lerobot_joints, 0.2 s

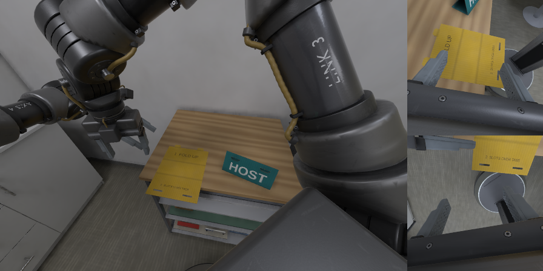R joints 143 -4 -130 101 -36 44 -138, 468 -16 230, 0 0 -100, -41 -91 0, 84. L joints 103 -3 -124 49 -17 80 60, 569 -81 175, -54 -58 -61, -73 68 0, 84. Torso joints 636. Base. Head -32 42. Camera 121 -44 539, 63 -39 -67, -53 -85 0
{"right_j1.pos": 142.6, "right_j2.pos": -4.2, "right_j3.pos": -130.3, "right_j4.pos": 101.2, "right_j5.pos": -36.3, "right_j6.pos": 43.8, "right_j7.pos": -138.3, "right_grip.pos": 77, "left_j1.pos": 102.9, "left_j2.pos": -3.3, "left_j3.pos": -124.2, "left_j4.pos": 48.8, "left_j5.pos": -16.6, "left_j6.pos": 79.7, "left_j7.pos": 60.5, "left_grip.pos": 76, "t1.pos": 635.8, "forward.pos": 0.0, "left.pos": 0.0, "turn_left.pos": 0.0, "pan.pos": -31.9, "tilt.pos": 41.7}

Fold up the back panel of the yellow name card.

{"right_j1.pos": 139.8, "right_j2.pos": -0.7, "right_j3.pos": -129.2, "right_j4.pos": 100.8, "right_j5.pos": -42.7, "right_j6.pos": 42.0, "right_j7.pos": -116.7, "right_grip.pos": 67, "left_j1.pos": 102.3, "left_j2.pos": -3.2, "left_j3.pos": -124.5, "left_j4.pos": 49.0, "left_j5.pos": -16.4, "left_j6.pos": 79.2, "left_j7.pos": 60.1, "left_grip.pos": 67, "t1.pos": 635.9, "forward.pos": -0.2, "left.pos": 0.0, "turn_left.pos": 0.0, "pan.pos": -31.8, "tilt.pos": 41.7}
